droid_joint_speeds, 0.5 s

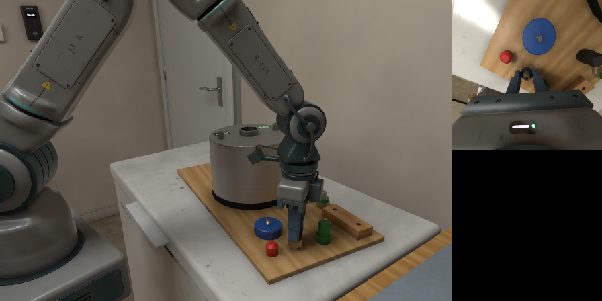R joints 37 34 2 109 -1 37 -145, 452 -281 49, 0 1 -100, 94 35 0, 25. Torso joints 534. Camera -22 -591 416, 65 69 -33, 72 -70 -4

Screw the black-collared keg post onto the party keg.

[-0.12, -0.38, 0.04, -0.02, 0.01, 0.39, -0.04, 1.00, 0.001]
